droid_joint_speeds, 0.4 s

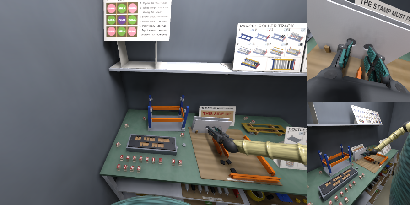R joints 108 67 32 115 -15 41 121, 758 -438 99, 88 2 -47, 2 -100 0, 44. Torso joints 790. Base. Camera 138 7 805, 81 8 -58, 10 -100 0

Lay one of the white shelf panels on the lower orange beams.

[-0.14, -0.14, 0.09, -0.18, -0.03, -0.03, 0.12, 0.61, 0.000, 0.000, 0.000, 0.000]
